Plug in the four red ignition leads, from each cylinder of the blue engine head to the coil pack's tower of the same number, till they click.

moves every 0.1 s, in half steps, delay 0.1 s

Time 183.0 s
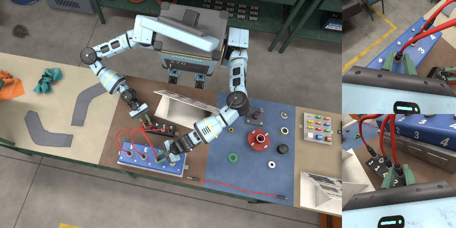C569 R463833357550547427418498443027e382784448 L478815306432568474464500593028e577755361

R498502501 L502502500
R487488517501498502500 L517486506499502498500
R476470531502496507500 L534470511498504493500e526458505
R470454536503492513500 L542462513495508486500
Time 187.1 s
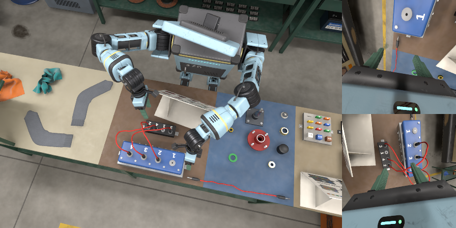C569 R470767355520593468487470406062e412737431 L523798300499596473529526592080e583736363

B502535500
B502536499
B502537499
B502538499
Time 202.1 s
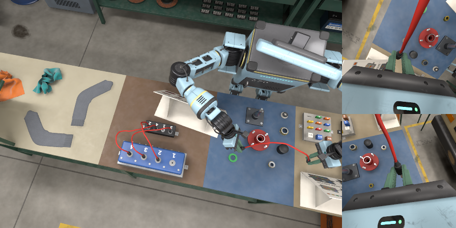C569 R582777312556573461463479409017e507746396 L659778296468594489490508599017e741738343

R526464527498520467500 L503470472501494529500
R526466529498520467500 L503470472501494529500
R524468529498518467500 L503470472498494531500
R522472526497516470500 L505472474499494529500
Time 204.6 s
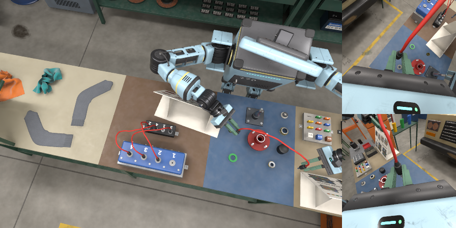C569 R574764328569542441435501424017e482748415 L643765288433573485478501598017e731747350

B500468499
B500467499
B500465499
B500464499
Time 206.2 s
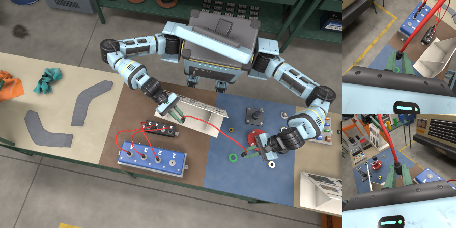C569 R510764343568542440434501425017e418748431 L578765303433573485479501598017e668747363

B500465499
B500467499
B500469499
B500470500
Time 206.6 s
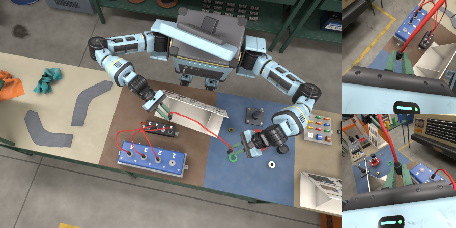C569 R494764347568542440434501425017e403748435 L563765306433573486480501598017e652747366

B500472500
B500474499
B500476499
B500478500
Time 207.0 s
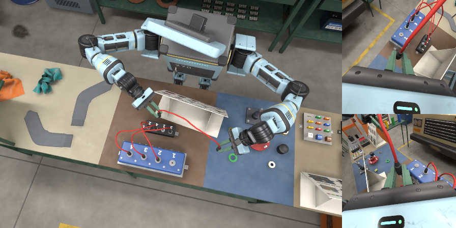C569 R482764350568542440433501425017e391748438 L550765309433573486480501598017e640747369

B500481500
B500484499
B500486499
B500488500
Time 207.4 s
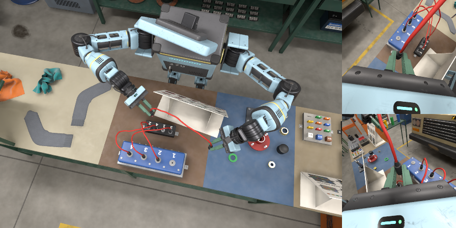C569 R473764352568542440433501425017e383748440 L542765311433573486480501598017e631747371

B500491500
B500494500
B500496500
hold
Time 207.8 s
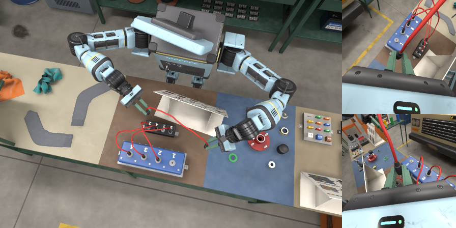C569 R469764353568541440433501425017e379748441 L537764312433573486480501598017e627747372

hold
hold
R506520500 L486512497
R513544499 L469524492
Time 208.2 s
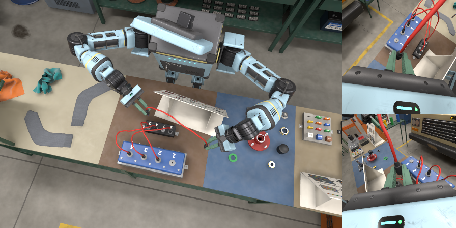C569 R469764353568541439433500426017e378748441 L537765312433572486480501598017e627747372

R517566498 L452536488
R519578499498498500500 L444542484
R520584501e503522480 L442546485500498500500
R522584502500500498500 L444548486
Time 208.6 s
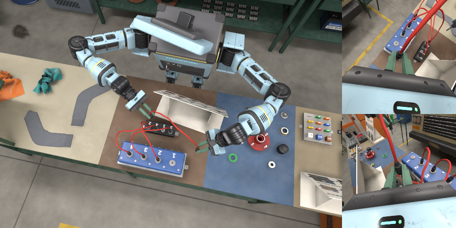C569 R473779353568541440434500425017e379752438 L526773309433573486480500598017e621748368

R524582504 L446546486
R521584505500502500500 L446548486e458512477
R520582509500506500500 L444550486e456508478
R522582512500510500500 L446550486
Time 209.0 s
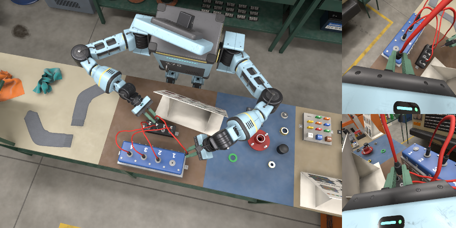C569 R478798354568541439433501426017e379762433 L514784306433573486479500598017e612751362

R521580505500516502500 L449550489500498500500
R521576499498522501500 L452550488
R520562495498526500500e528590487 L457550489
R515548489500526500500 L465546493
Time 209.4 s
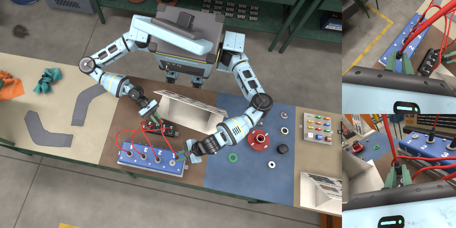C569 R483815355559541431424501436017e383784431 L503795303433573485479500598017e603755358

R511532488500522500500 L475534494
R506522491500516500500 L485526496
R503510495 L492514498
hold
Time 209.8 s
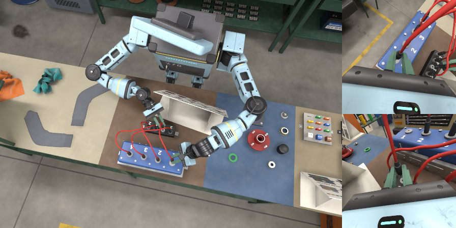C569 R485821352548541423415501447017e388796428 L498802302433573485479500598017e597759356

hold
R500512502 L500512500
R499524504 L500524498
R500524502 L500526498
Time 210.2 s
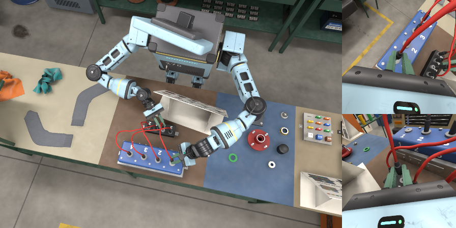C569 R485823353548542423415501447017e389797428 L498804302433573485478500598017e597760356

R500514500 L500516498e500502500
R500512500 L500514500
R500514500 L500512500
R500514500 L500514500
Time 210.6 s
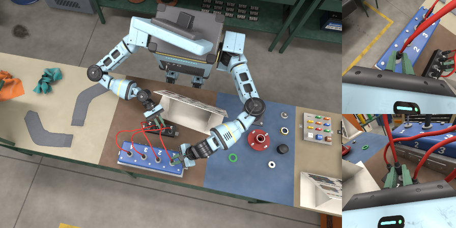C569 R485827353548541423415501447017e389800429 L498808302433573485478500598017e597762356

R500512500 L500512500
R500508500 L500510500
hold
hold
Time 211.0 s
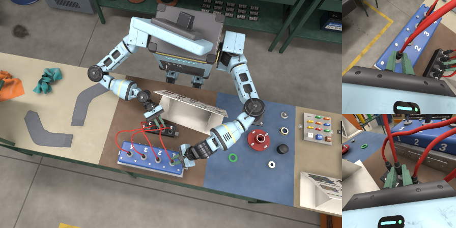C569 R485829353548541423415501447017e389801430 L498810302433573485478500598017e597763356

R502514500 L500514500
R502528500 L500528500
R502536500 L500536500
R502536500 L500540500
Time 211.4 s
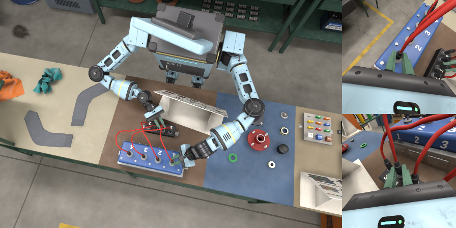C569 R485831353548540422415500447017e390803431 L498812302432572484478501598017e597764356

R502542500e506512501 L500546500
R502540500 L498548500
R502530500 L498534500
hold
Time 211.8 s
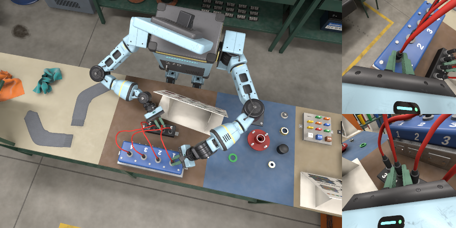C569 R485834353548538421415499448017e391805432 L498815302431571484478501598017e597767356

hold
R502514500504500501500 L500514500502500499500
R502502500500500500500 L500500500500500500500e504490501
R502498500 L500496502
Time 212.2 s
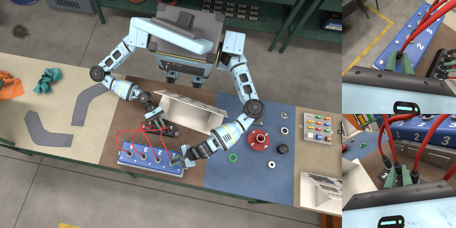C569 R485834353548538421415499448017e391806432 L498815302431570484478501598017e598767356

hold
hold
hold
R502498500500500500510 L500496500500500500510
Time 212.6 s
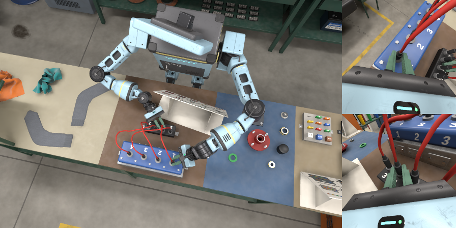C569 R485834353548538421415499448017e391806432 L498815302431571484478501598017e598766356

R502498500498500500505
hold
hold
R498502501 L502502500
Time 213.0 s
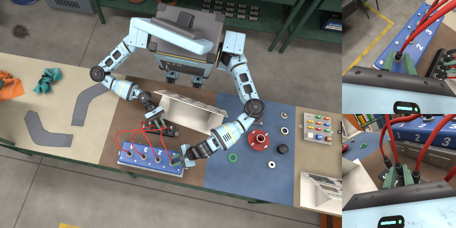C569 R485833353548538421415499448022e391806433 L498814302431571483478501598027e598765356

R490494514 L512492503
R476486529 L523478506
R457478545 L537464509
R445474554 L548456514
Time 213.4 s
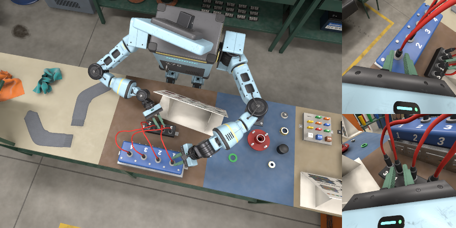C569 R481831357548538421415499448022e388804436 L501811302431571483478501597027e600764357

R430472548 L554452516
R421474535502500500513 L554454516502500500518
R418474522 L554454514e548478523
R416472512500500500520 L556456514500500500525e547478525
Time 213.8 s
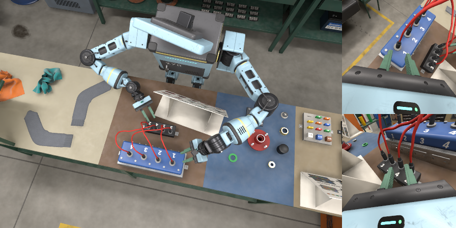C569 R465825366548538421415499448035e378793452 L513800306431571483477501597042e612760361

R414472507 L556456516e549486527
R415474503500500500511 L556460516e543488526
R423476501 L552462515
R434478500 L544468513
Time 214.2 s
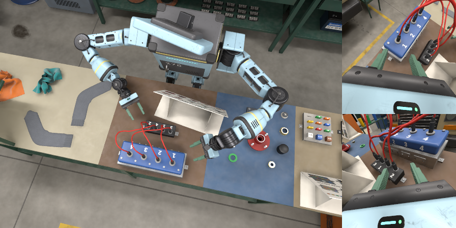C569 R447819368548538421415499448060e373779467 L526791309431571483477502597060e622756367

R449484497 L532478510
R464488497 L523484506
R480494497 L512492503
hold
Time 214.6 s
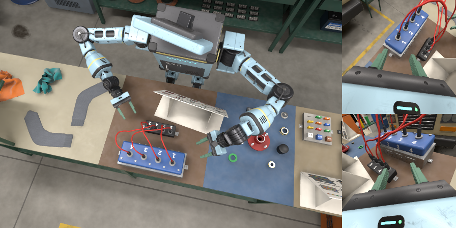C569 R437815368548538421415499448060e373772474 L532786311431571483477501597060e628755371

hold
L500502500
hold
hold
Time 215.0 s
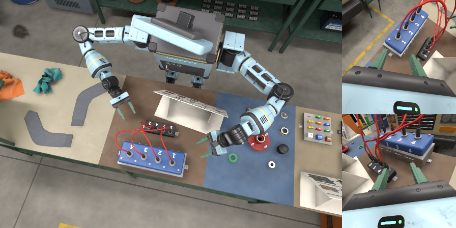C569 R437815367548538421415499448060e373772474 L532786312431571483478501597060e628755371

hold
hold
L500500500
hold
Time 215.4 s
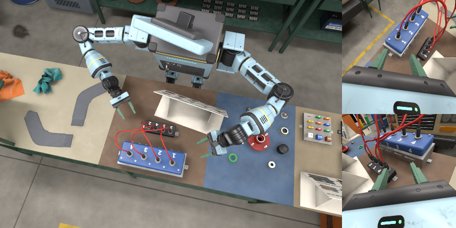C569 R437815367548538421415499448060e373772474 L532786312431571483477501597060e628755371

done
